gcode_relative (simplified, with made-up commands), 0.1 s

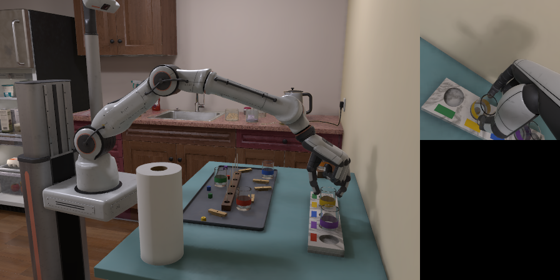R 864 163 74, 0 0 -100, 100 8 0, 29, tips 21 32 176, 22 101 178, 9 64 89, -15 61 80, -31 59 73. Base. Camera 938 -971 486, -39 89 -22, 92 40 0

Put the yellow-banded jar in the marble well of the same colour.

G91 G1 X-0.2 Y0.2 Z1.7 A0.0 B0.0 C0.0 S33.3
M100 (thumb) 0.0 -2.6 0.1
M100 (index) 0.0 2.5 0.1
M100 (ring) -0.3 0.0 1.0
M100 (little) -0.3 -0.5 0.9
